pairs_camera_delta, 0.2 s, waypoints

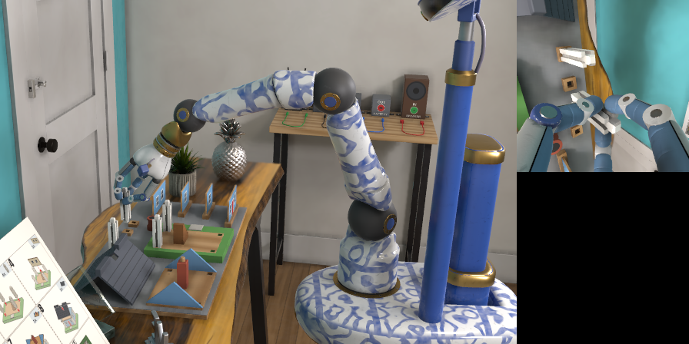R -310 57 1631, -63 72 28, -60 -68 42, 14, tips 0 -9 146, 9 6 147, -22 13 144. Base. Camera 753, 3 -94 -34

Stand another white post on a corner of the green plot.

position x=+39 y=-25 z=-4 rotation rx=+0.0 ry=-0.5 rz=-0.2 grip=-14 thumb thumb_x=+0 thumb_y=+1 thumb_z=-1 index index_x=-2 index_y=+2 index_z=-1 middle middle_x=+6 middle_y=-4 middle_z=-3 | base forward=+0 left=+0 turn_left=+0.0
